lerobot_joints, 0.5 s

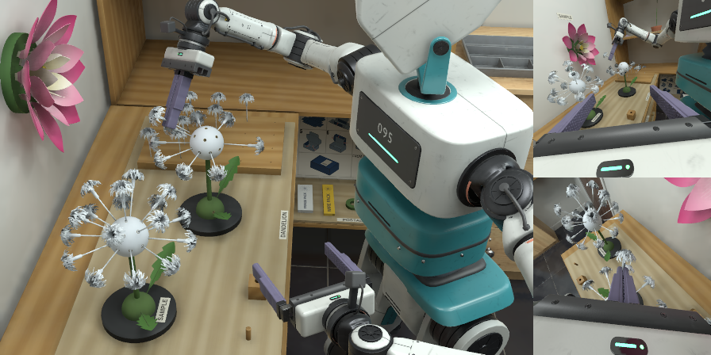R joints -15 71 43 109 -80 87 -3, 426 -426 1074, 48 41 -78, 31 -91 -28, 1. L joints 50 72 -66 119 156 -45 90, 360 79 1064, -1 -98 -17, -100 1 0, 128. Torso joints 391. Base. Camera 781 881 1924, -33 -73 -60, -91 41 1
{"right_j1.pos": -15.4, "right_j2.pos": 70.8, "right_j3.pos": 43.0, "right_j4.pos": 108.6, "right_j5.pos": -80.0, "right_j6.pos": 86.7, "right_j7.pos": -2.6, "right_grip.pos": 1, "left_j1.pos": 50.4, "left_j2.pos": 72.3, "left_j3.pos": -66.1, "left_j4.pos": 119.1, "left_j5.pos": 155.8, "left_j6.pos": -45.0, "left_j7.pos": 90.3, "left_grip.pos": 100, "t1.pos": 391.5, "forward.pos": 0.0, "left.pos": 0.0, "turn_left.pos": 0.0}

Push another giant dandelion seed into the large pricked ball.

{"right_j1.pos": -16.4, "right_j2.pos": 68.0, "right_j3.pos": 44.7, "right_j4.pos": 110.0, "right_j5.pos": -81.3, "right_j6.pos": 87.9, "right_j7.pos": -3.2, "right_grip.pos": 0, "left_j1.pos": 50.3, "left_j2.pos": 72.3, "left_j3.pos": -66.1, "left_j4.pos": 119.0, "left_j5.pos": 155.9, "left_j6.pos": -45.0, "left_j7.pos": 90.3, "left_grip.pos": 100, "t1.pos": 391.5, "forward.pos": -0.1, "left.pos": 0.0, "turn_left.pos": 0.0}
